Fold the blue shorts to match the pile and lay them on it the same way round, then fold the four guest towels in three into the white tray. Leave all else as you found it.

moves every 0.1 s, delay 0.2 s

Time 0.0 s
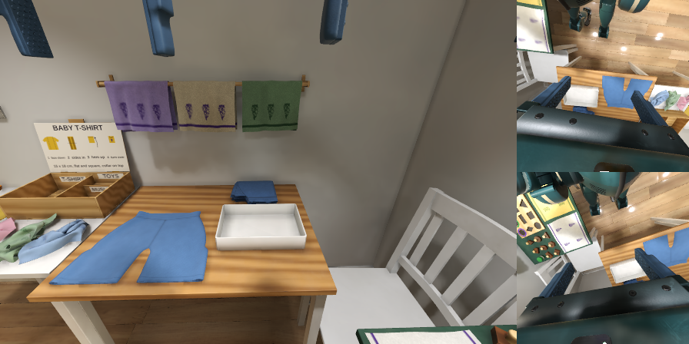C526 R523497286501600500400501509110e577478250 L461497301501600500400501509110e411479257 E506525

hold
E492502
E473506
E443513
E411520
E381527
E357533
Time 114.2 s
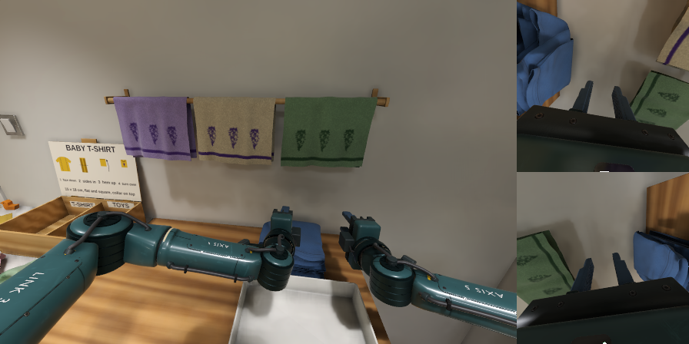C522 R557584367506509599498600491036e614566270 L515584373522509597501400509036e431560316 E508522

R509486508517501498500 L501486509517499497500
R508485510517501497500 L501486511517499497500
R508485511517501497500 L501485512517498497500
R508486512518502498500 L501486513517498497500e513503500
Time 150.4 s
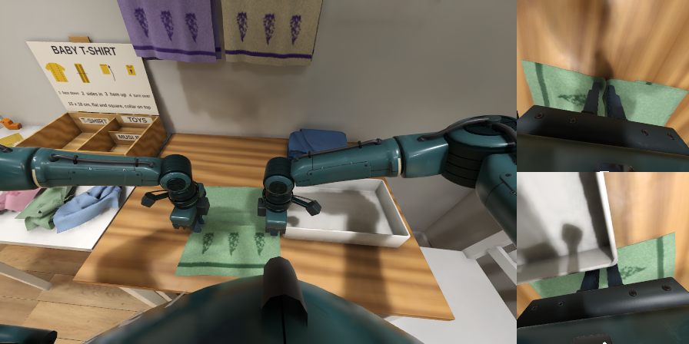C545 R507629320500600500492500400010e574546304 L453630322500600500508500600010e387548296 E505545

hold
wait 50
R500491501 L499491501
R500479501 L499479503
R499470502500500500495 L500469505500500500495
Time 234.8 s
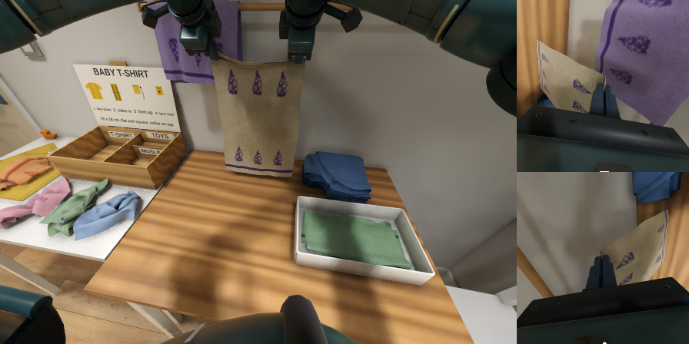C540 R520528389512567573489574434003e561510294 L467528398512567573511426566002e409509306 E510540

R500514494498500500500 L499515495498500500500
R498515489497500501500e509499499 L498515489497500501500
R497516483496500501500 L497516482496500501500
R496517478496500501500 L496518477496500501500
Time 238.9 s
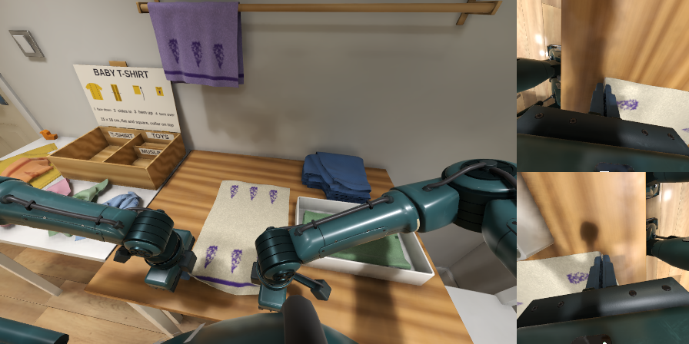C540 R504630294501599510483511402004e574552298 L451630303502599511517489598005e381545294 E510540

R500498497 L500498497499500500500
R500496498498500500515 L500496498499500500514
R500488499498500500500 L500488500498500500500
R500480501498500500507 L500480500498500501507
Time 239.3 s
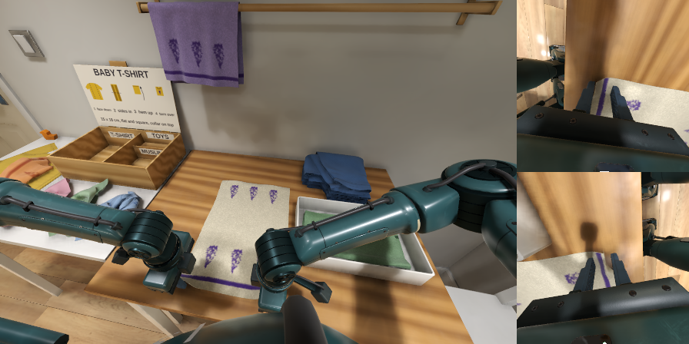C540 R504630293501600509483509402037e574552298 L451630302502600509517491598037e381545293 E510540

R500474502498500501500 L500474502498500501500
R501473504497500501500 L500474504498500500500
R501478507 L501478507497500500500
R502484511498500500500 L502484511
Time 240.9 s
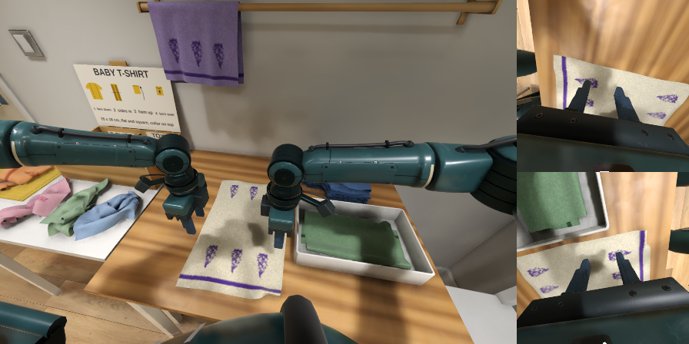C540 R509611319500600500483500401047e579542297 L455611328500600500517500599044e388534300 E510540

R501513500 L500512500
R502515500 L501515500
R502515500 L501515500
R502515500 L501515500
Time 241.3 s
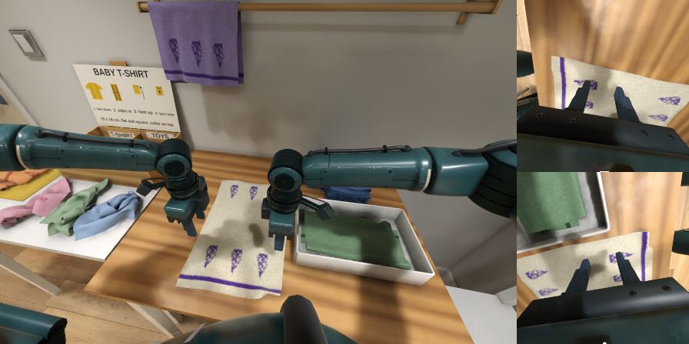C540 R509615319500600500483500401047e579545297 L455615328500600500517500599044e389536301 E510540

R501515500 L501515501
R501515500 L501515501
R501514501 L500515501
R501514501 L500514501
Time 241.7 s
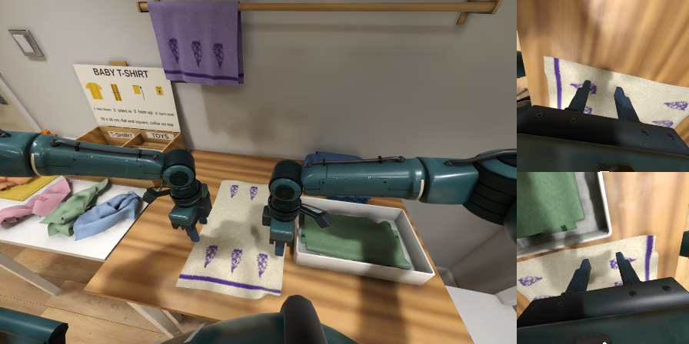C540 R510621319500600500483500401047e579548297 L456621328500600500517500599044e390538302 E510540

R500514502 L500514502
R500514503e499503500 L501514502
R500513503 L501514503
R501513503 L501514504
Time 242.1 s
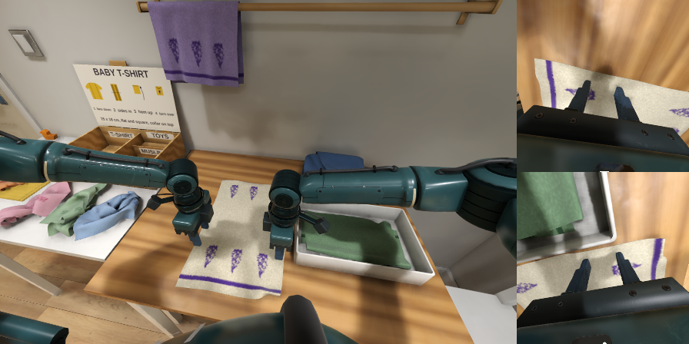C540 R510627320500600500483500401047e578551297 L456627329500600500517500599044e392541304 E510540

R501513503 L500514504
L500509503
R500502501
R500503500500500500497 L500503500
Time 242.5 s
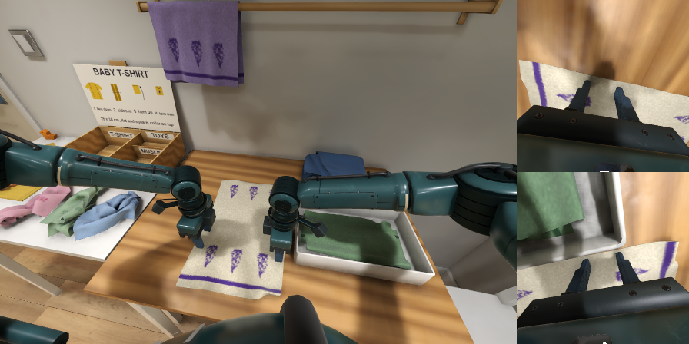C540 R510631321500600500483500401047e577553297 L456632330500600500517500599044e393543305 E510540

hold
hold
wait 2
R501502500500500500495 L500503500500500500495
hold
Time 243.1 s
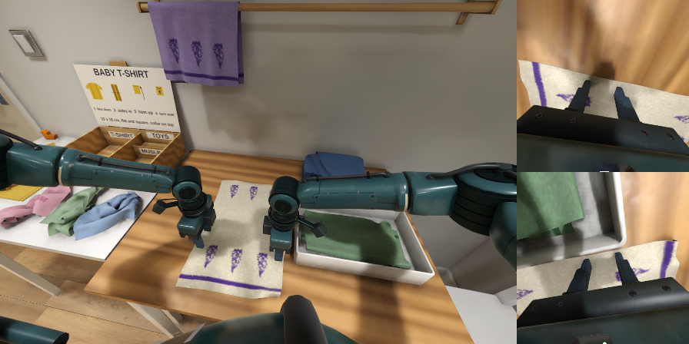C540 R510631321500600500483500401044e577553297 L456632330500600500517500599044e393543305 E510540

hold
hold
R500503500499500500493 L500503500500500500493
hold
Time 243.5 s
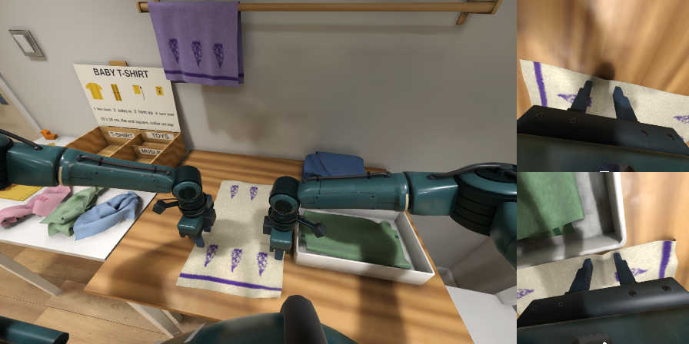C540 R510631321500600500484500401039e577553297 L456632330500600500517500599039e393543305 E510540

hold
hold
R500502500500500500494 L499503500500500499494
hold
hold
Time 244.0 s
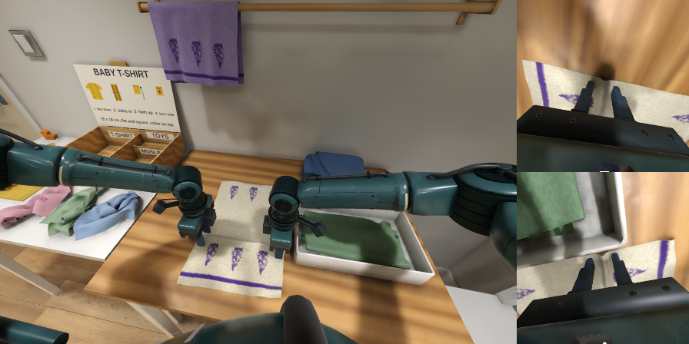C540 R510631321500600500483500401028e577553297 L456632330500600500517500599028e393543305 E510540

hold
R501503499500500500494 L499503500500500500493
hold
hold
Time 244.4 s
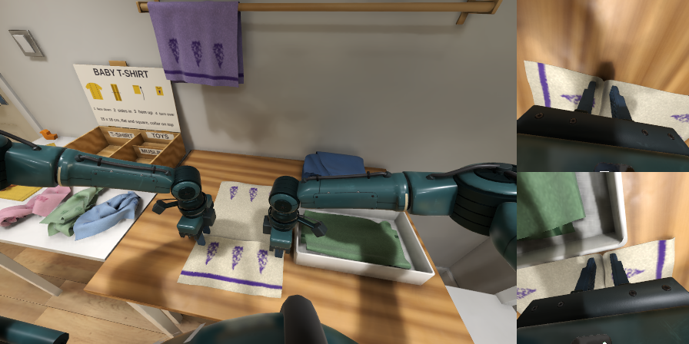C540 R510631321500600500484500401023e577553297 L456632330500600500517500599023e393543305 E510540

hold
R500502500499501500493 L499503500500500501494
hold
hold
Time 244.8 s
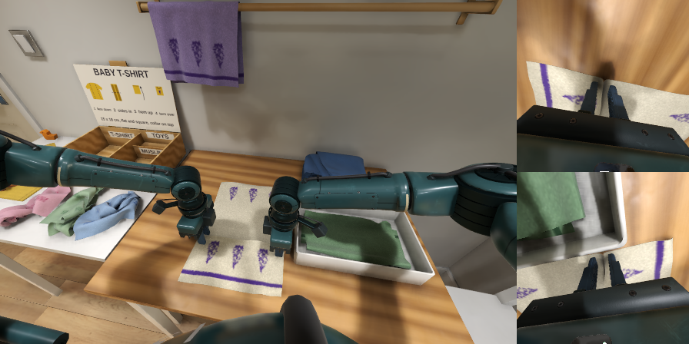C540 R510631321500600500483500401014e577553297 L456632330500600500517500599015e393543305 E510540

hold
R501503500500500500493 L500503500500500500493
R501503500500500500493 L500503500500500500493
hold
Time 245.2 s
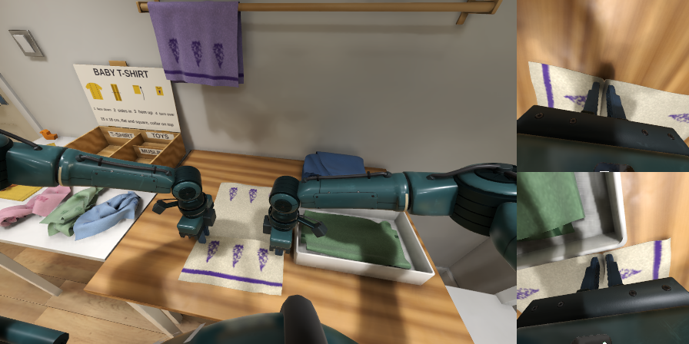C540 R510631321500600500483500401006e577553297 L456632330500600500517500599007e393543305 E510540

L499503500500500500495
hold
hold
hold
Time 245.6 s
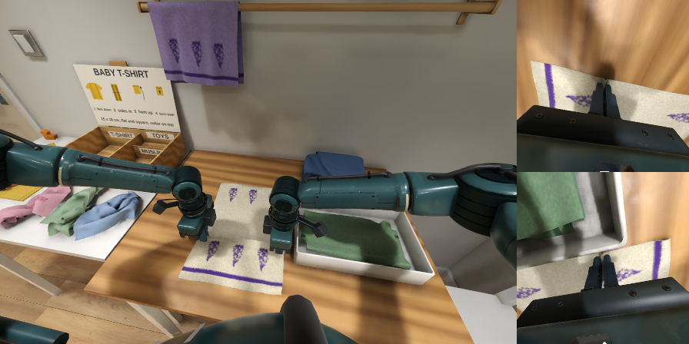C540 R510631321500600500483500401006e577553297 L456632330500600501517499598002e393543305 E510540

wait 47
R500501500 L500501500
R500500500 L500500500
R500497500 L500497500
R500493500500500500495 L500493500
R500485501501500500500 L500486502501500499500
R501478503502500499500 L501479503502500499500e495488496
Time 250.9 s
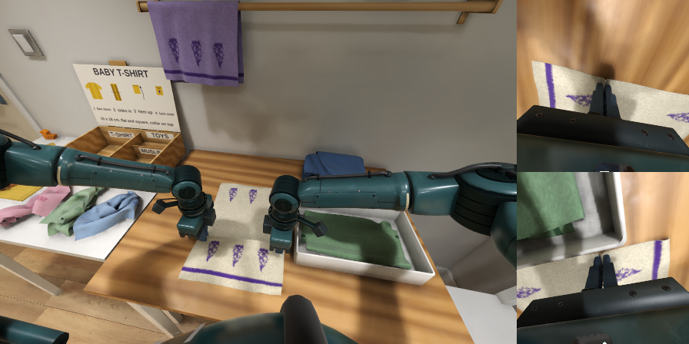C540 R510630321500600500483500401003e578553297 L456630330500600500517500599002e393543304 E510540

R501469505503500499500 L501469504503499499500e495484495
R501463505503500499500 L501462505503499500500
R501459505503500499500 L501459505503500500500
R501458505503500500500 L501459505503501500500
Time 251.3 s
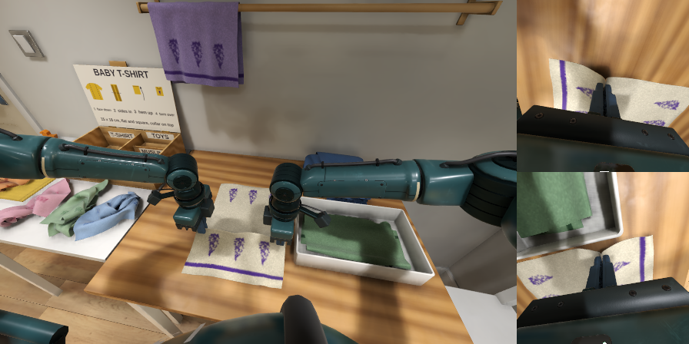C540 R510618323501600504483504402003e579546297 L457618332501600504516496599002e391537302 E510540

R502458505505500499500e503473498 L501459505505500499500
R502459505506500499500e503472497 L501460505506500499500
R501459505507500499500 L501459505507500499500
R502459504507500499500 L502458504507500499500
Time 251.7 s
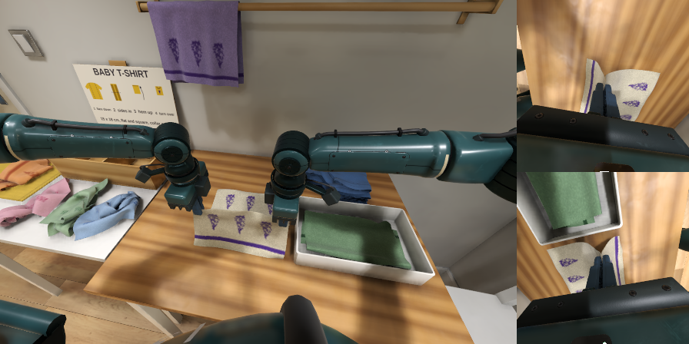C540 R511600325502599511483511402003e581535296 L457601334502599511517489598002e388531299 E510540

R503458504507500498500 L503458504507500499500e497482492
R503458504507500498500 L503458504507500499500
R503458503507500499500 L503459503507500499500
R503460502507500499500 L503461502507500499500
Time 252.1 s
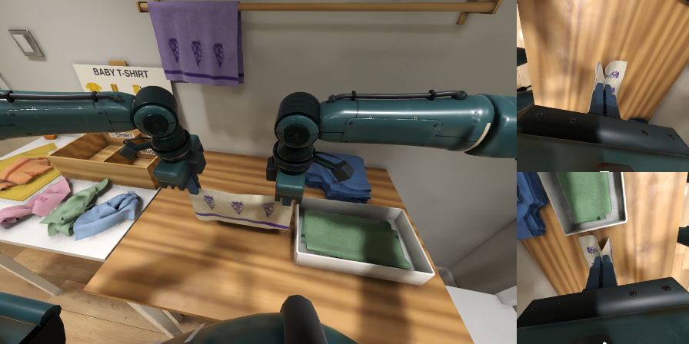C540 R512582326504598521483521404003e582525294 L458583335504598521517478596002e386524295 E510540

R504460501507500498500e502475491 L504460502507500499500
R506459501507500498500e502475490 L506459501507500499500
R509458500507500499500e506477488 L509458499507500499500
R511459499507500499500 L511459499507500499500
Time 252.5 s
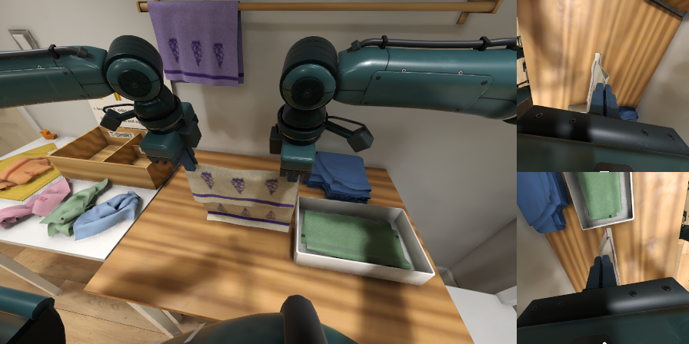C540 R514565327506595531484531406003e583516290 L460566336505595531516469594002e386519293 E510540

R514460497507500499500 L513461498507500499500
R515464497507500498500 L515465497507500498500
R517473497507500498500 L517473497507500498500
R519480497507500499500 L519480497507500499500e513483501
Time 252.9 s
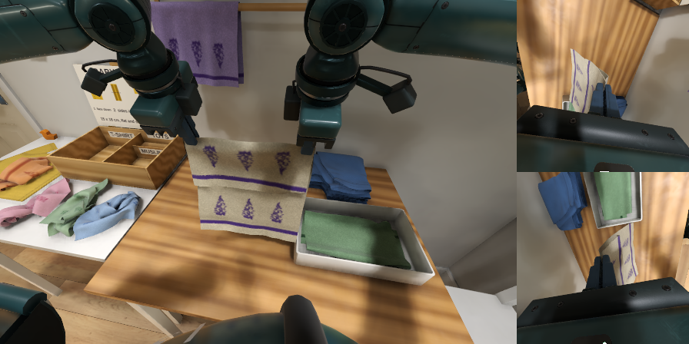C540 R519549326507591540485541410003e587508285 L465549335507591540516459590002e390512293 E510540

R523489495505500499500 L523488495505500499500
R528494493 L528494493503500499500
R535497491501500500500e530504479 L535497492
R540498490501500500500e534507474 L540497490501500500500
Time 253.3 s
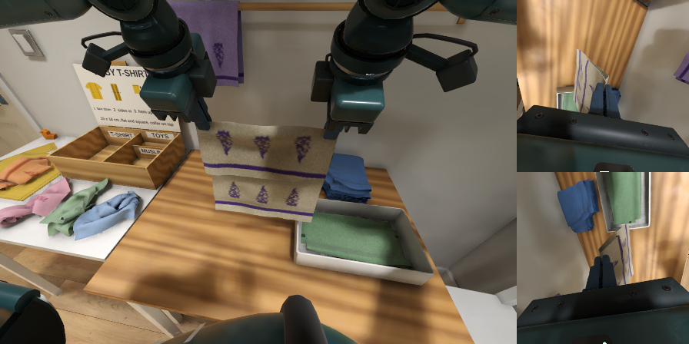C540 R529542324508588547485548413003e596507279 L475543333508588547515453587002e396505295 E510540

R545498489e535510471 L545498489502500500500
R545498489501500499500 L545498489
R543498489 L543499490501500499500
R540500490501501500500 L540499490501500499500
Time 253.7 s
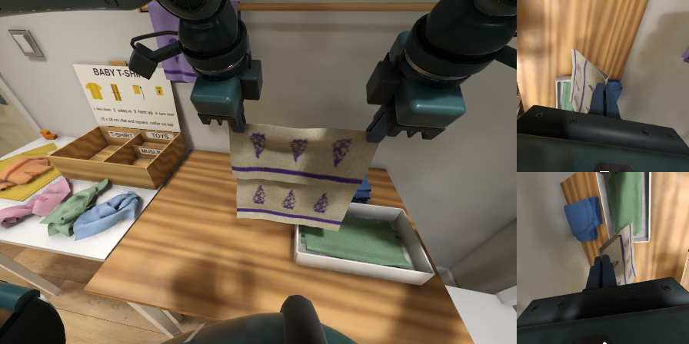C540 R546542319508587548486549414003e610512267 L493542329508587549515451586002e413498301 E510540

R537500491 L536500491e536490502
R534501491500500500500 L533501491e534491501
R533502491499500499500 L533502491499501500500e534494501
R533502492 L534501491e534496501
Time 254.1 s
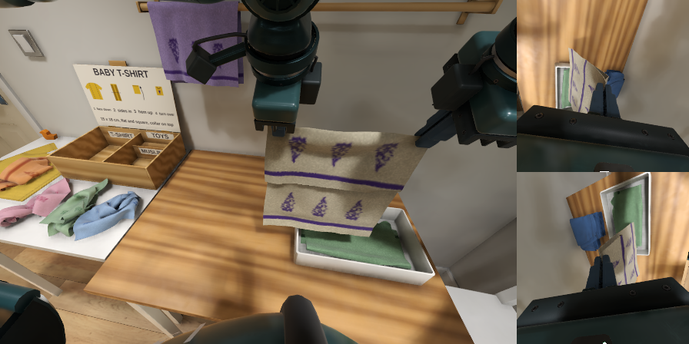C540 R562542315508587549485550414003e620518255 L508542325508587549514450585002e428494302 E510540

R532503492499500500500 L532503492499500500500e533498500
R531503492499500500500 L530503493e531499500
R527504493499500500500 L527504494499500500500e527500499
R523505494499500500500 L523504494
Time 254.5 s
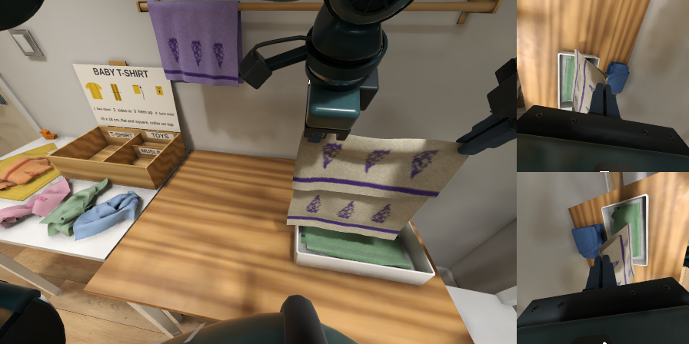C540 R576543312508587548485549414003e626524244 L522543321508588548515452586002e442493303 E510540

R517505495499500500500 L517505495
R513505496499500500500 L512505496499500500500
R508506497498500500500 L507507498498500500500
R505508498 L504508498498500500500
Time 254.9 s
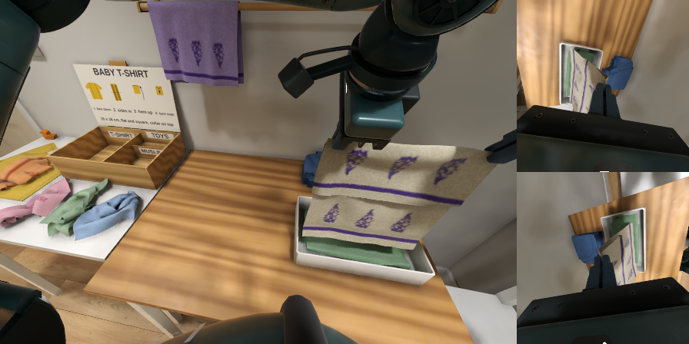C540 R583545310508588547485547413003e628528237 L530545319508588547515453587002e450493302 E510540

R502510499498500500500 L503510498498500500500
R502512498497500501500 L503512498498500500500
R502515498 L502515499498500500500
R502516499498500500500 L501516499498500501500
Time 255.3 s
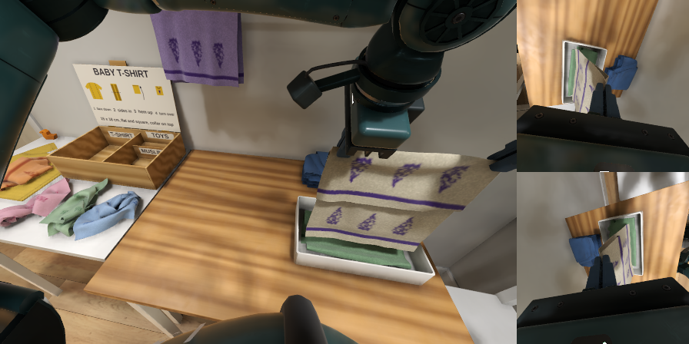C540 R585549309507590543485544411003e629530236 L531549318508590544515456588002e452495304 E510540

R501518499498500500500 L501518498497500501500
R500517499498500500500 L501517499
R500511499 L500511500499500500500
R500504499499500500500
